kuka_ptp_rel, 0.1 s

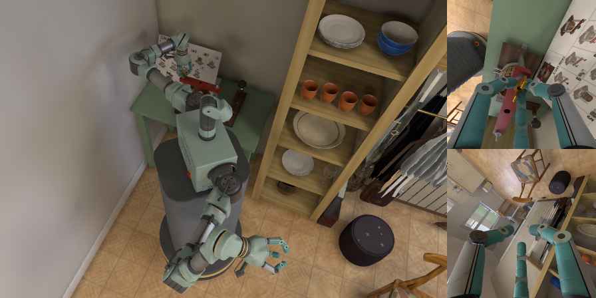R joints 97 140 -26 120 155 -115 -48, 84 -539 622, 78 -27 -56, 26 96 -11, 30, tips 0 -23 147, 20 11 147, -20 11 147. L joints 86 124 -90 102 -121 105 44, 106 667 272, 0 -1 -100, -17 99 -1, 13, tips 0 12 146, 15 -9 146, -12 -8 146. Torso joints 447. Base. Camera -256 -749 1713, 23 50 -84, 94 -34 6

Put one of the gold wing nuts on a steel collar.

R: GRIP(30.2)
L: PTP_REL {A1 0.09, A2 -0.01, A3 -0.22, A4 -0.01, A5 0.01, A6 -0.18, A7 0.08}
L: GRIP(0.4)
